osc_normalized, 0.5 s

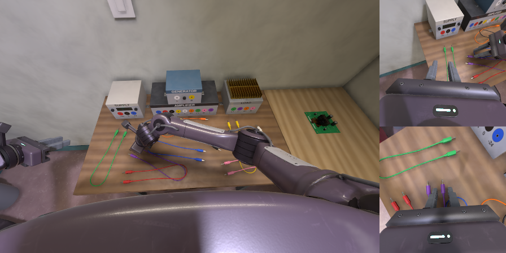R 429 224 836, 23 44 -87, 89 -46 0, 26. L 386 452 986, 65 -31 -69, -42 -91 1, 26. Base. Camera 122 0 1476, 53 -3 -85, -6 -100 0

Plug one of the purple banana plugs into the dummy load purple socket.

[0.016, 0.037, -0.211, 0.000, 0.000, 0.000, 0.53, 0.000, 0.000, 0.000, 0.000, 0.000, 0.000, 0.52, 0.000, 0.000, 0.000]
